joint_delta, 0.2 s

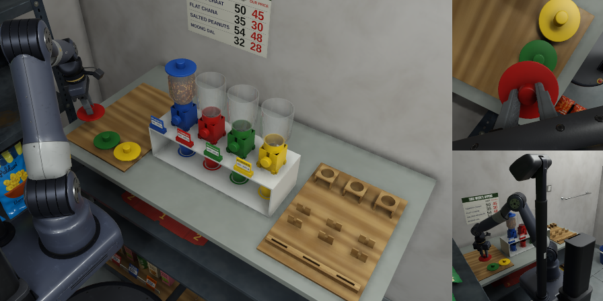R joints -44 34 85 -9 61 93, 414 297 143, 10 -10 -99, -70 -71 0, 26. Torso joints 541. Base. Camera -262 -751 1053, 59 42 -69, 58 -81 1

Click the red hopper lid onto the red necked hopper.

R533434516502547459488 B500500500
